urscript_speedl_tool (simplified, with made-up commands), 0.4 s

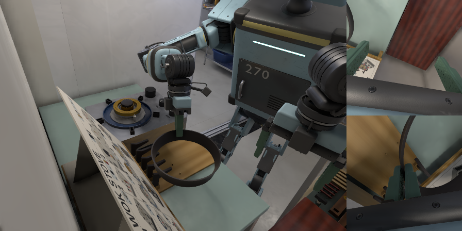R 52 454 532, 7 94 -34, 18 -35 -92, 5. L 257 327 295, 0 100 0, 75 0 -66, 110. Base. Camera 1426, 4 59 81, 100 -8 0

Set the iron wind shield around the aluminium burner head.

right: speedl(in_tool([-0.099, -0.211, -0.111, 0.00, -0.08, 0.20]), a=5)
right: rq_move(255)
left: speedl(in_tool([0.000, 0.000, 0.000, 0.00, 0.00, 0.00]), a=5)
left: rq_move(0)
set_base([0.000, 0.000, 0.000])
